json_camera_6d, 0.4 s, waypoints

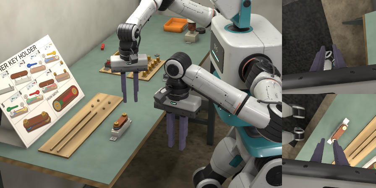R -39 16 1735, 2 88 47, -100 6 -6, 28. L 107 149 1408, 2 88 47, -86 -22 46, 25. Base. Camera 963, -3 -88 -47
{"right": {"position": [-0.039, 0.016, 1.735], "rotation": [0.083, 0.471, -0.878, -0.996, 0.059, -0.063], "gripper": 0.028}, "left": {"position": [0.107, 0.149, 1.408], "rotation": [-0.506, 0.420, -0.753, -0.862, -0.222, 0.456], "gripper": 0.025}, "base": [0.000, 0.000, 0.000]}

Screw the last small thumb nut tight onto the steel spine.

{"right": {"position": [-0.033, -0.006, 1.720], "rotation": [0.084, 0.472, -0.878, -0.996, 0.060, -0.063], "gripper": 0.072}, "left": {"position": [0.107, 0.149, 1.408], "rotation": [-0.508, 0.420, -0.752, -0.861, -0.222, 0.458], "gripper": 0.025}, "base": [0.000, 0.000, 0.000]}
